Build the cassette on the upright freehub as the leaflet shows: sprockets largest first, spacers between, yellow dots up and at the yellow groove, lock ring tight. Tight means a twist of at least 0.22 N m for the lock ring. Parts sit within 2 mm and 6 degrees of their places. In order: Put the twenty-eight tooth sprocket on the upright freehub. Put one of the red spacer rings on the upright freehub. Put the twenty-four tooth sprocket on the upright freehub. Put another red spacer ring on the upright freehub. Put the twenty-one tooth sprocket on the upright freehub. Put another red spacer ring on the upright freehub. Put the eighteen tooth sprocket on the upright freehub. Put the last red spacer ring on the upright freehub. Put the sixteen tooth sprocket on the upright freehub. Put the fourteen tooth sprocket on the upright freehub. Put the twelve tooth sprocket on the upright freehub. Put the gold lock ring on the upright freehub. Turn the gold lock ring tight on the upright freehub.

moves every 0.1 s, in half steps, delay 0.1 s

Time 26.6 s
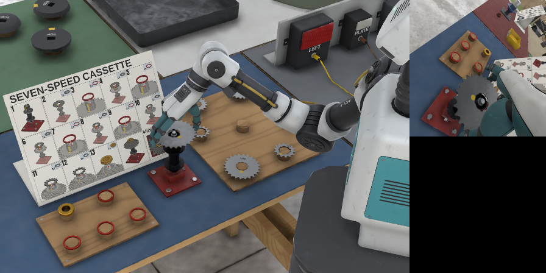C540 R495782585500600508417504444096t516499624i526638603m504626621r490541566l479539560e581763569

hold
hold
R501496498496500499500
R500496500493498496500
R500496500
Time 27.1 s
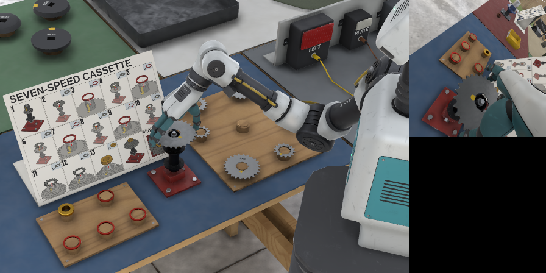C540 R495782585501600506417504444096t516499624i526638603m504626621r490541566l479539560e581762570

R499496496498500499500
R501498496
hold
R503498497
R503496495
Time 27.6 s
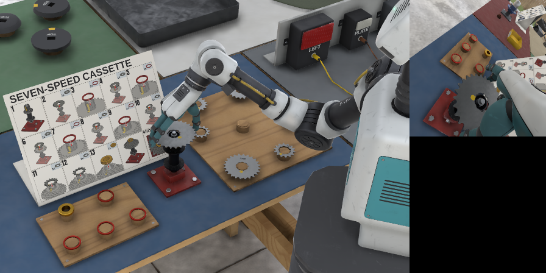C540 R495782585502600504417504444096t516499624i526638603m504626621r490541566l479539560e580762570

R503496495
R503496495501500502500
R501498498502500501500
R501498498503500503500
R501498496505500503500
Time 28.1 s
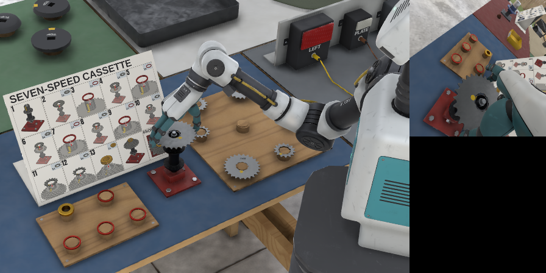C540 R495782585501600505417504444096t516499624i526638603m504626621r490541566l479539560e581762570

R503498497505500503500
R501498498505500503500
R501498498505500503500
hold
hold
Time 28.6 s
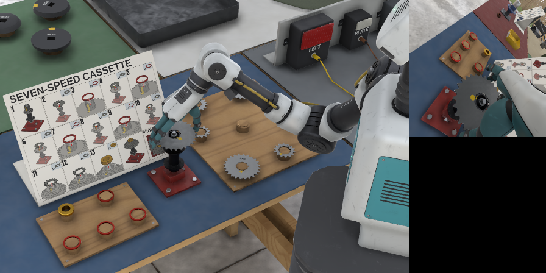C540 R495782584499600509417504444096t516499624i526638603m504626621r490541566l479539560e582763569

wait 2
R501494498
R501492498
R499490498
R499488498
hold
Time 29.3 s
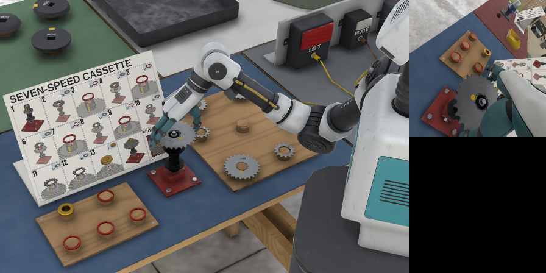C540 R495782585499600509417504444096t516499624i526638603m504626621r490541566l479539560e582763569

hold
hold
R500496500493500498500
R500496500488498495500
R500494500490498494500
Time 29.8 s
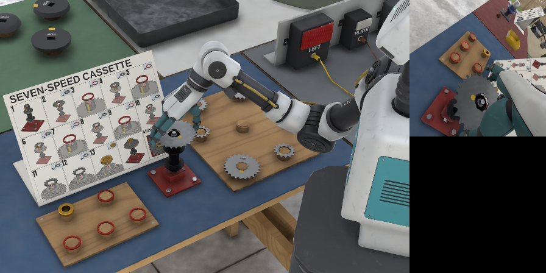C540 R495781584499600507417504444096t516499624i526638603m504626621r490541566l479539560e581763570

hold
hold
hold
R501498498502502499500
hold
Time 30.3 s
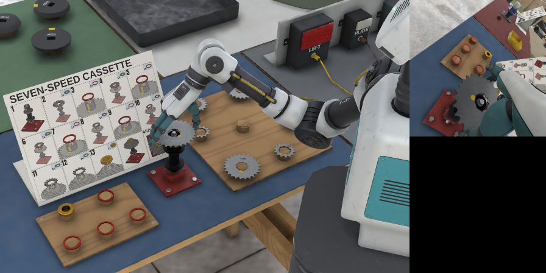C540 R495781585502600503418503443096t516499624i526638603m504626621r490541566l479539560e580761571

R501500498502502499500
R499498496502500499500
R501498496
hold
hold
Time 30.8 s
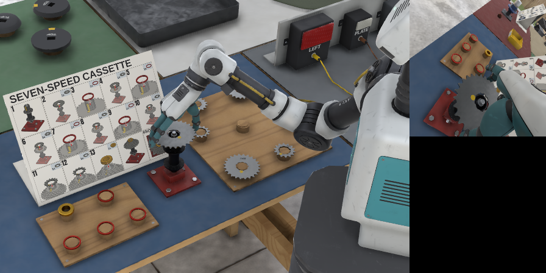C540 R494782585503600504418505444096t516499624i526638603m504626621r490541566l479539560e579762570

R503496497
hold
R503498495502500501500
hold
R501498496503500503500
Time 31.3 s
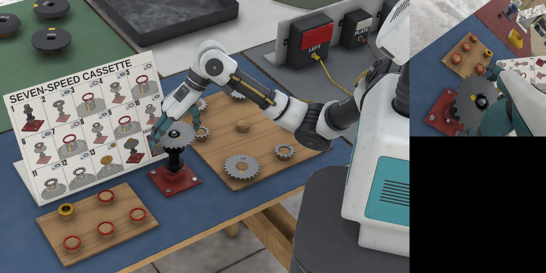C540 R495782585502600505418505444096t516499624i526638603m504626621r490541566l479539560e580762570

R501498498505500503500
R501498498505500503500
R501498498505500503500
R501498498505500503500
R501498498503500503500
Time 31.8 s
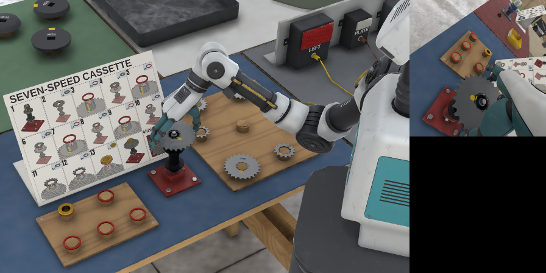C540 R495782584500600508417505444096t516499624i526638603m504626621r490541566l479539560e581763569

hold
hold
R501494498
R501492498
R501490498
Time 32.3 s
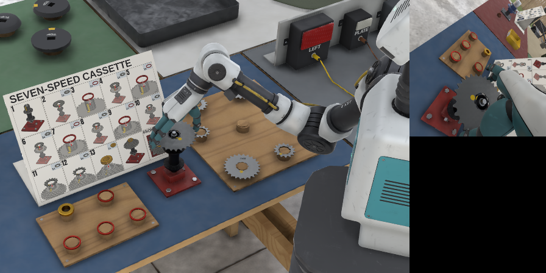C540 R495782584499600509417504444096t516499624i526638603m504626621r490541566l479539560e581763569

hold
R501492498
hold
hold
hold
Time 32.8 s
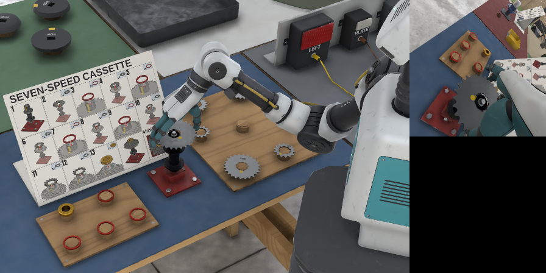C540 R495782585499600509417504444096t516499624i526638603m504626621r490541566l479539560e581763569

R500496500495500497500
R500494500490500494500
R498494501488498495500
R500494500488498495500
hold
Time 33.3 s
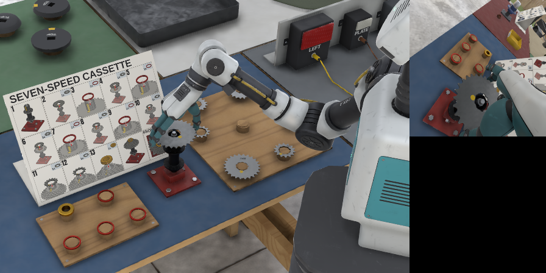C540 R495781585502600504418504443096t516499624i526638603m504626621r490541566l479539560e580761571

R501494498
hold
hold
R501496498501500498500
R499498498501502498500
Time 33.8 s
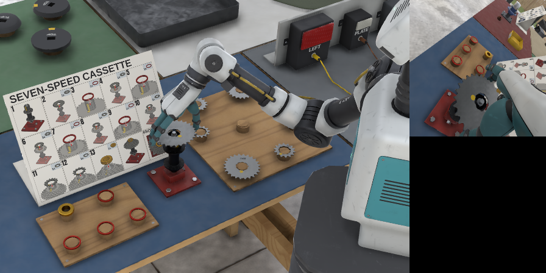C540 R495781585503600501418503443096t516499624i526638603m504626621r490541566l479539560e579761572

R499498496
R499498496
R501498498
R503498497
hold
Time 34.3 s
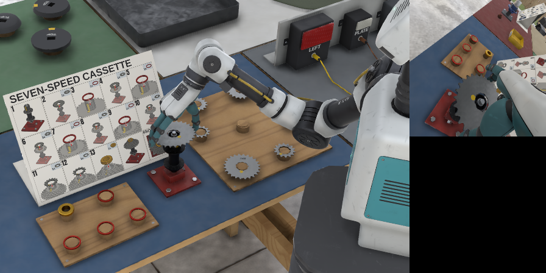C540 R494782585504600501418504444096t516499624i526638603m504626621r490541566l479539560e578761571

R503496495
hold
R503498495502500501500
hold
R501498496505500503500
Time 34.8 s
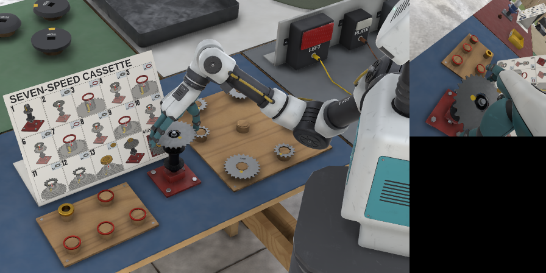C540 R495782584504600502417504444096t516499624i526638603m504626621r490541566l479539560e579761571

R501498498505500503500
R501498498505500503500
R501498498505500503500
R501498498505500503500
hold
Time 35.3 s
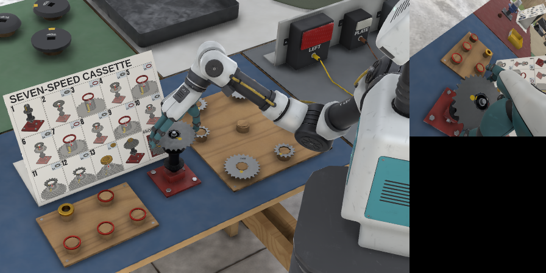C540 R495782584502600506417505444096t516499624i526638603m504626621r490541566l479539560e580762569

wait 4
R501498498
hold
hold
R502506499498500499500
R500514500495500497500
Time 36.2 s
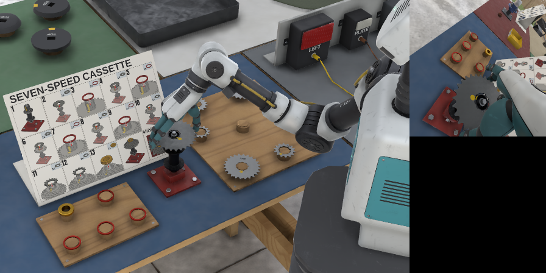C540 R495783584501600507417505444096t516499624i526638603m504626621r490541566l479539560e580763569

R500518500493500496500
R500518500
R502518499498500499500
R501522498m500500501
R501516498
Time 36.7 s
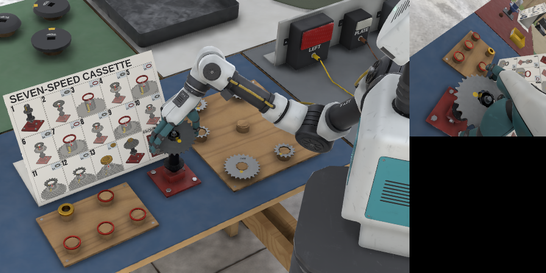C540 R495787585503600503418504443096t516501624i526638603m504627620r490540566l479539560e580762569

R501518498m500498501
Rm500493503
Rm500490505
Rt499500500m500487506
hold
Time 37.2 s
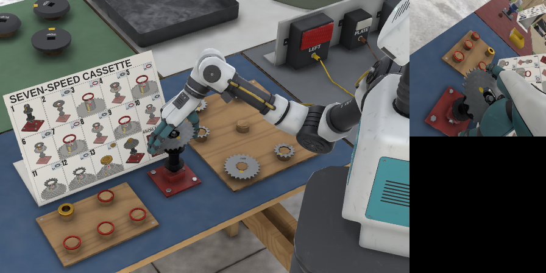C540 R494788585502600503418503444096t516501624i526638603m504630619r490540565l479539560e580763569

hold
Rt498488498m500508495r500500501
Rt498489499m500511493
Rt499490499m501511493
Rt503490497m501505497
